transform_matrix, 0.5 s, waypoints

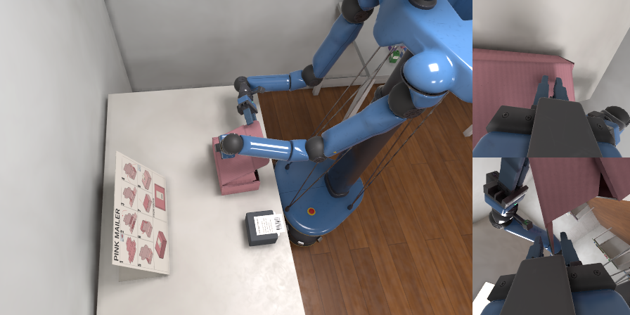R 466 -52 966, 0 100 0, -54 0 -84, 36. L 605 13 907, 7 -46 -88, 0 -89 47, 14. Base. Camera 761 772 2180, -14 -48 -87, -98 19 5
right matrix: 0.841 -0.541 0.001 0.466 -0.002 -0.002 1.000 -0.052 -0.541 -0.841 -0.003 0.966; gripper: 0.036
left matrix: 0.998 -0.001 0.069 0.605 0.031 -0.885 -0.464 0.013 0.061 0.465 -0.883 0.907; gripper: 0.014
base: 0.000 0.000 0.000

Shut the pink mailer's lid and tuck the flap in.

right matrix: 0.841 -0.541 0.001 0.466 -0.002 -0.003 1.000 -0.052 -0.541 -0.841 -0.003 0.966; gripper: 0.000
left matrix: 0.998 -0.001 0.069 0.605 0.031 -0.885 -0.464 0.013 0.061 0.465 -0.883 0.905
